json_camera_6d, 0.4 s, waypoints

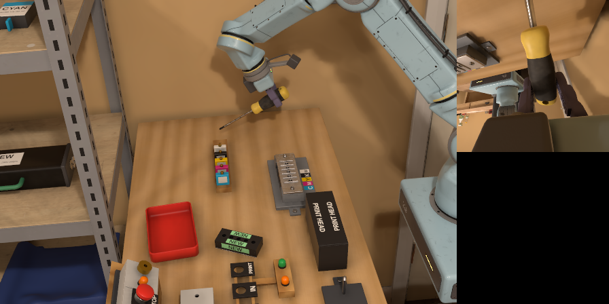R 120 -126 1536, 51 70 50, 0 -58 81, 32. Base. Camera 1755, -7 -82 -57
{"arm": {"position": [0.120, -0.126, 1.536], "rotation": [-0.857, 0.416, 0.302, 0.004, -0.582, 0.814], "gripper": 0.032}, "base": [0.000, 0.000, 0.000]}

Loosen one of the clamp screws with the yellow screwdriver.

{"arm": {"position": [0.118, -0.118, 1.493], "rotation": [-0.670, 0.627, 0.398, -0.056, -0.577, 0.815], "gripper": 0.026}, "base": [0.000, 0.000, 0.000]}
